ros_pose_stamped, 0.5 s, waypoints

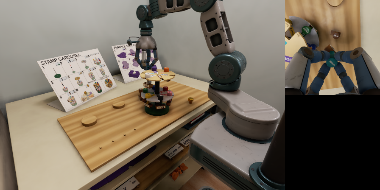R 596 11 213, 0 0 -100, 61 -79 0, 20, tips 0 -21 157, 19 0 157, 0 18 157, -20 0 157. Base. Camera -85 543 452, 73 -53 -43, -60 -80 -2
pose: {position: {x: 0.5965, y: 0.0112, z: 0.2131}, orientation: {x: 0.946, y: 0.325, z: -0.001, w: 0.000}}
gripper: {position: 0.0201}
thumb: {thumb_x: 0.0000, thumb_y: -0.0210, thumb_z: 0.1567}
index: {index_x: 0.0191, index_y: 0.0000, index_z: 0.1568}
middle: {middle_x: 0.0000, middle_y: 0.0182, middle_z: 0.1572}
ring: {ring_x: -0.0200, ring_y: 0.0000, ring_z: 0.1570}
base: {forward: 0.0000, left: 0.0000, turn_left: 0.000}

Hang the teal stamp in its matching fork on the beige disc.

pose: {position: {x: 0.5601, y: 0.1045, z: 0.2342}, orientation: {x: 0.949, y: 0.314, z: -0.001, w: -0.001}}
gripper: {position: 0.0053}
thumb: {thumb_x: 0.0000, thumb_y: -0.0100, thumb_z: 0.1515}
index: {index_x: 0.0022, index_y: 0.0000, index_z: 0.1476}
middle: {middle_x: 0.0000, middle_y: 0.0002, middle_z: 0.1471}
ring: {ring_x: -0.0020, ring_y: 0.0000, ring_z: 0.1477}
